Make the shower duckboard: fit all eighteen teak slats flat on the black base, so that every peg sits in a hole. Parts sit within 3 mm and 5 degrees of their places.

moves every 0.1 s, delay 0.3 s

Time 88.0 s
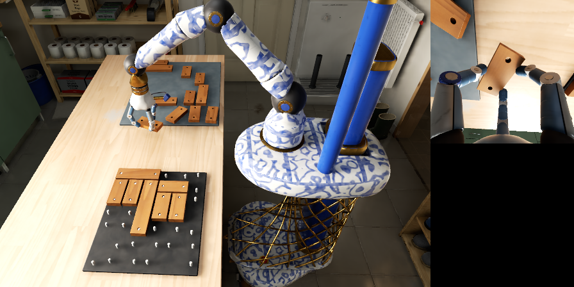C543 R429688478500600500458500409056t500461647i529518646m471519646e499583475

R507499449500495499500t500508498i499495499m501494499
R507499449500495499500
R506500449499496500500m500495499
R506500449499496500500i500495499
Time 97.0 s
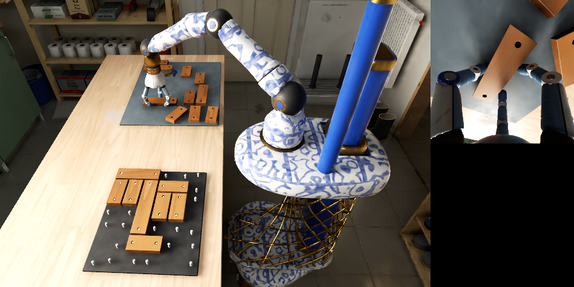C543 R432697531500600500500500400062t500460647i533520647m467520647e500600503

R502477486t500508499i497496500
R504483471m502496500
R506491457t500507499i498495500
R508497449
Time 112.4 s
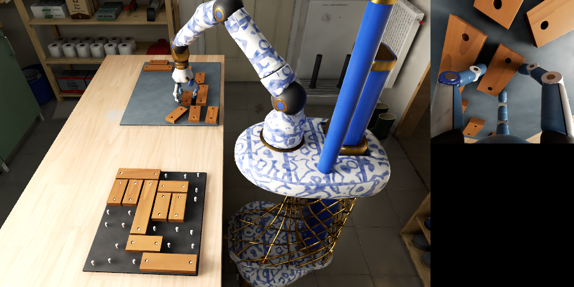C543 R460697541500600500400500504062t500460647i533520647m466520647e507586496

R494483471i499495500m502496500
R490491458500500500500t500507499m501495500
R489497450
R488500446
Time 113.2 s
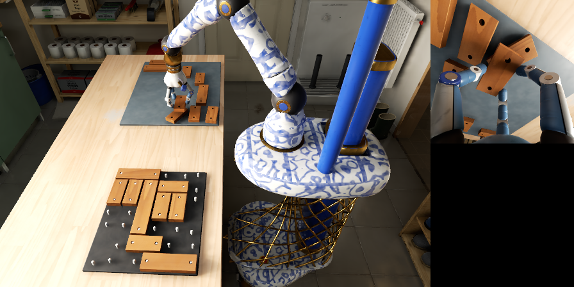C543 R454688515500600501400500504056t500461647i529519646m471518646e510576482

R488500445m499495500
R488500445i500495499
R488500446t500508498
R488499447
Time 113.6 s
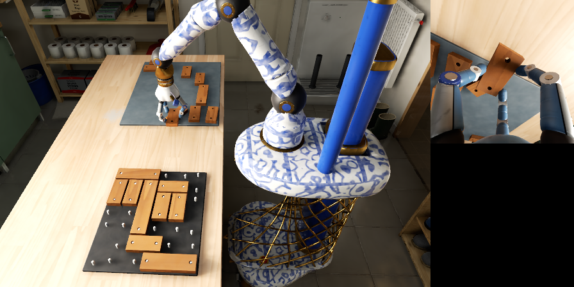C543 R449688491500600501400500504057t500460647i529518646m470518646e509573471

R488499446
R488500445
R488500446
R488500446
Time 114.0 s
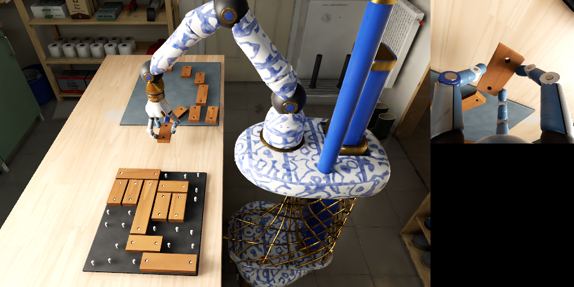C543 R444688467500600501400500504057t500460647i529518646m470518646e507573461

R488499446
R489500446
R488500446
R488500445
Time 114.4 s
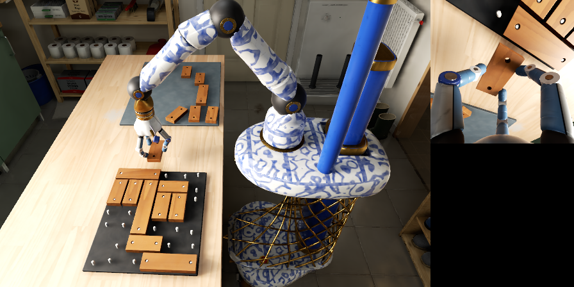C543 R439688442501600501400500504057t500460647i529518646m470518646e504575451

R488499446
R488499446
R489500446
R489500446
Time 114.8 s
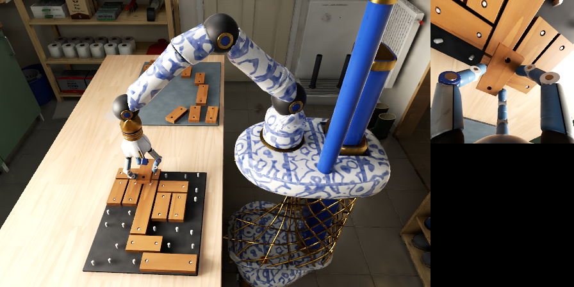C543 R434688418501600501400501504057t500460647i529518646m470518646e500581440

R488500446
R488500446
R489501448
R490504454
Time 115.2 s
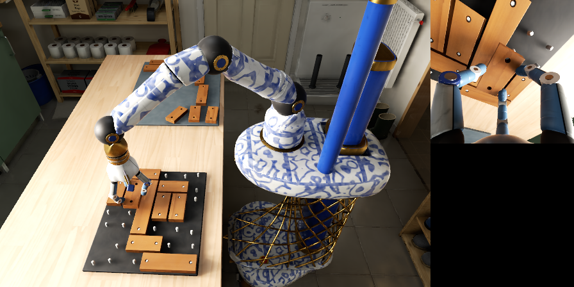C543 R429688394501600501400501504057t500460647i529518646m470518646e495590428

R491507462
R494508474499500501500
R497507485
R498503493
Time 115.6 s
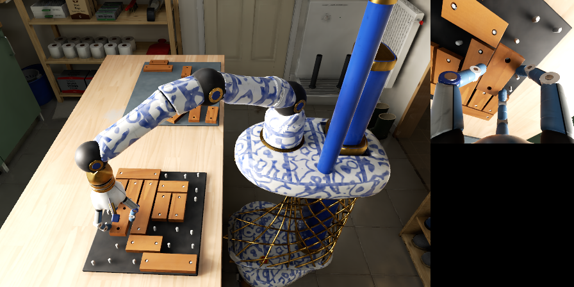C543 R425689372501600501400501504057t500460647i529518646m470518646e491605416

hold
hold
hold
R501500502
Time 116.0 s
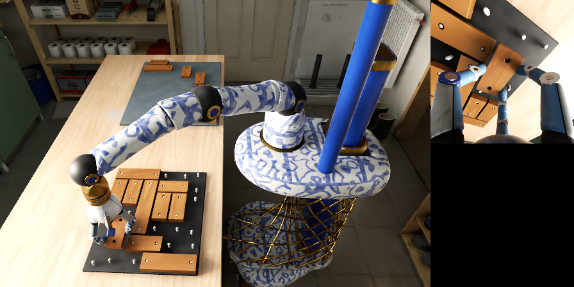C543 R423691366500600500400500504057t500460647i529518646m470518646e489615411

R501501504
R501502503
R500504501
R500506500
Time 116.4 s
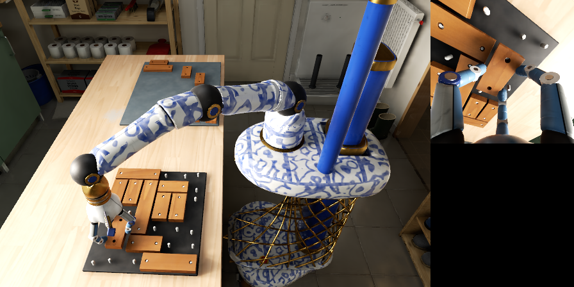C543 R423692366500600500400500504057t500460647i529518646m470518646e489614412

R500505500
R500504500
R500503500
hold
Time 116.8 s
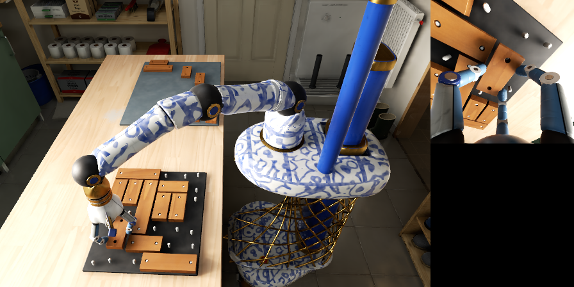C543 R423694367500600500400500504057t500460647i529518646m470518646e489614412

hold
hold
R500500500t500506499i500496500m500496500
R500501500t500502500i500499500m500499500
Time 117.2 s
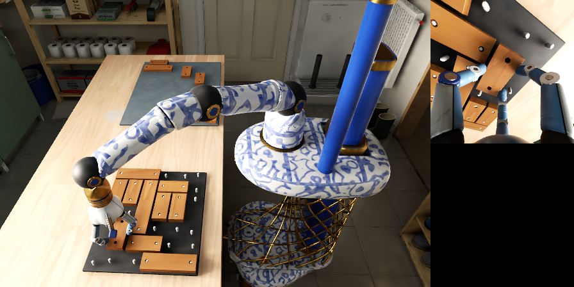C543 R423695367500600500400500504057t500460647i529518646m470518646e489615412

Rt500499500i501500500m499500500
Ri501500500m499501500
Rt500498500i502501500m498501500
R500499500501500500500t500497500i503501500m497501500
R500492500t500493500i508503500m492503500
R501485502500500500500t500492500i510505500m490505500
R504483514t500496500m492504500
R506486528i506502501
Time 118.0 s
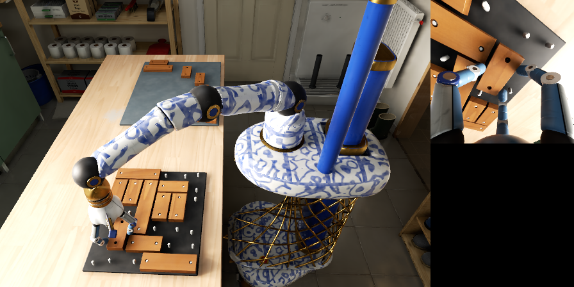C543 R423695367501600501400501504061t500458647i531520646m468519646e489615412

R509491541
R512497548
R513499552
R512499552
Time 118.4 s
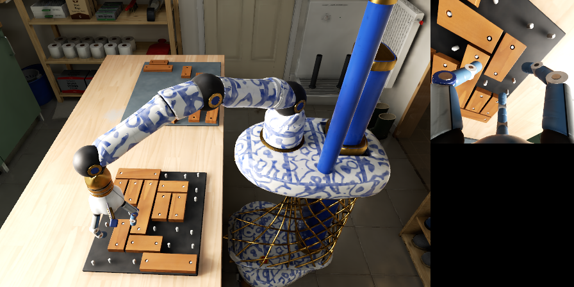C543 R424689371500600500400500504078t500451647i539524646m460523646e491606416

R512499552
R512500553
R512500553
R512500552
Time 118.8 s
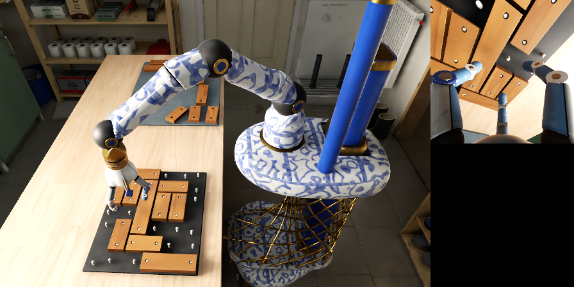C543 R429688392500600500400500504080t500452647i542524647m459524646e496590428

R513500552
R512499551
R512499553
R512500553
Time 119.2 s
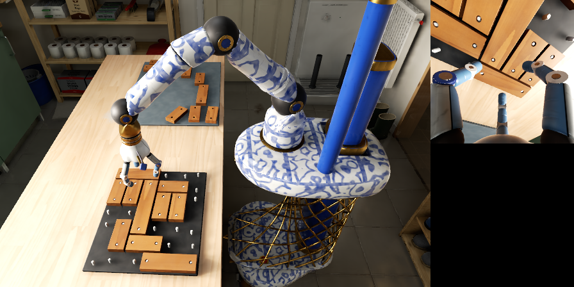C543 R434688416500600500400500504080t500452647i542524647m459524646e500580439

R512500553
R512500551
R512499552
R513499552500499500500
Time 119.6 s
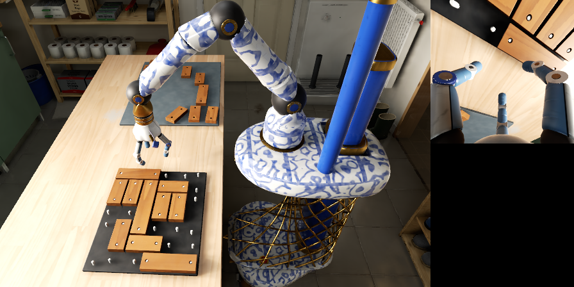C543 R440688442500600500400500504080t500452647i542524647m459524646e505575450

R513500553
R512500553
R512500552
R513500552
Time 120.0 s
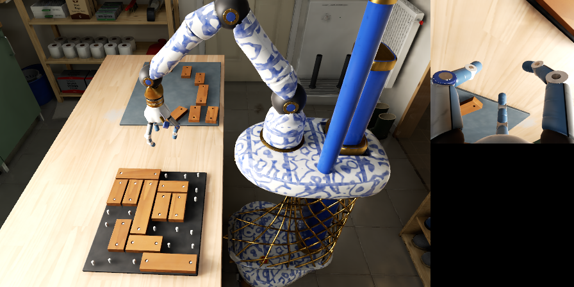C543 R446688465500600500400500503080t500452647i542524647m459524646e508572460

R513500551
R512500552
R512500553
R512499553
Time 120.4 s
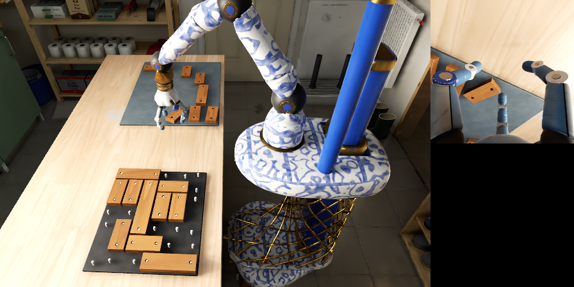C543 R451688489500600500400500503080t500452647i542524647m459524646e510572469

R513500552
R513500552
R513500552
R513500552
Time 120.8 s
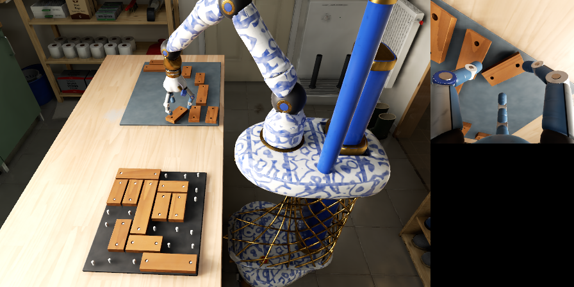C543 R456688512500600499400500503080t500452647i542524647m459524646e511574479

R513500552
R512500553501500500500
R512499553
R512499551
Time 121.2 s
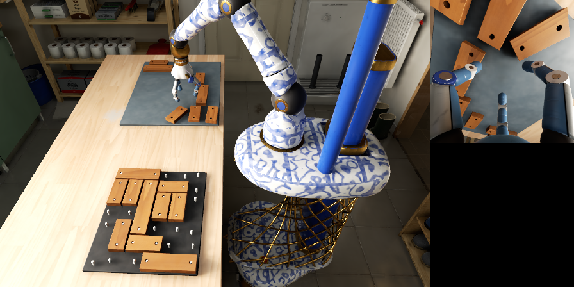C543 R462688535500600499400500503080t500452647i542524647m459524646e512579491

R513500551
R512501550
R511504545
R509506537
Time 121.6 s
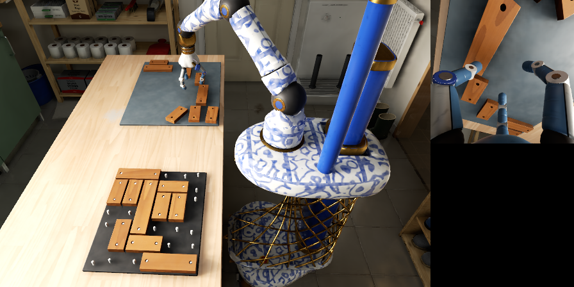C543 R467688558500600499400500503080t500452647i542524647m459524646e512587503

R506506525
R503506514
R501504506
R500501502
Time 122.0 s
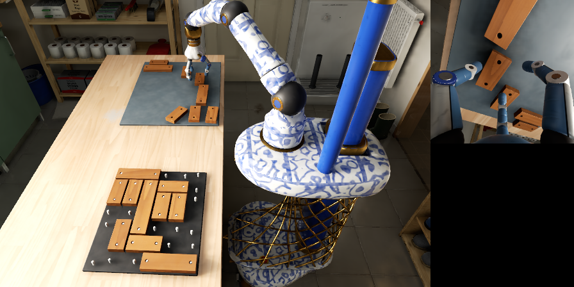C543 R472689578500600499400500502080t500452647i542524647m459524646e513598515

hold
R500499500500499500500
hold
R500500500500500500500
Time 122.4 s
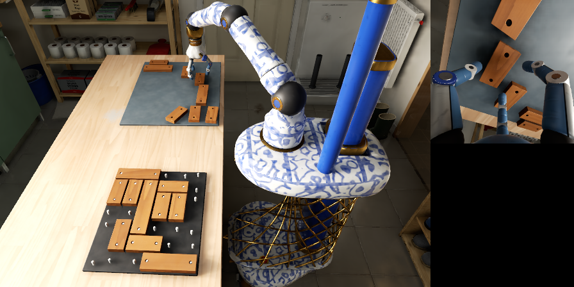C543 R473691582500600500400500503080t500452647i542524647m459524646e514601517

R500501499t500503500i497499500m502499500
R500506499t500509500i493496500m507496500
R500510500500501500500t500501500i498499500m501499500
R500514500t500505499i494497499m506496499
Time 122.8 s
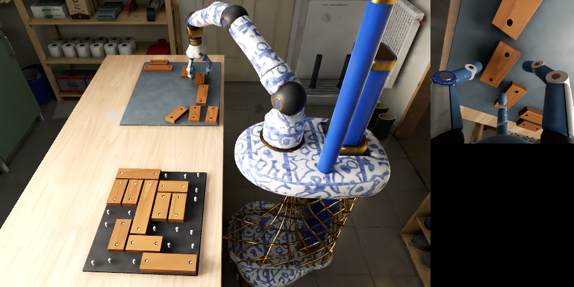C543 R473691582500600500400500502080t500452647i542524647m459524646e514601517

R500514500t500503500i498499500m502499500
R500509500t500505500i495498500m504498500
Rt500499500i496498500m504498500
Rt500501500i498499500m501499500
